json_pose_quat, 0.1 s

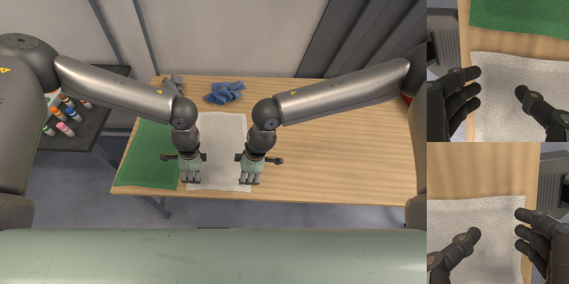R 381 -126 884, 0 0 -100, -100 4 0, 42, tips 0 -31 145, 23 29 146, 0 29 146, -23 29 147. L 387 76 884, -1 1 -100, 100 -5 -1, 42, tips 0 31 145, 23 -29 146, 0 -29 147, -23 -29 147. Base. Head 0 57. Camera 125 -1 1500, 54 0 -84, 0 -100 0
{"right": {"position": [0.381, -0.126, 0.884], "rotation": [0.000, 0.692, -0.722, -0.003], "gripper": 0.042, "thumb": [0.000, -0.031, 0.145], "index": [0.023, 0.029, 0.146], "middle": [0.000, 0.029, 0.146], "ring": [-0.023, 0.029, 0.147]}, "left": {"position": [0.387, 0.076, 0.884], "rotation": [0.004, -0.723, -0.691, 0.000], "gripper": 0.042, "thumb": [0.000, 0.031, 0.145], "index": [0.023, -0.029, 0.146], "middle": [0.000, -0.029, 0.147], "ring": [-0.023, -0.029, 0.147]}, "base": [0.000, 0.000, 0.000], "head": [0.000, 1.000]}

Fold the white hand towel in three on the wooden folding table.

{"right": {"position": [0.378, -0.121, 0.855], "rotation": [-0.002, 0.692, -0.722, -0.004]}, "left": {"position": [0.383, 0.068, 0.855], "rotation": [0.001, -0.723, -0.691, 0.003], "ring": [-0.023, -0.030, 0.147]}}
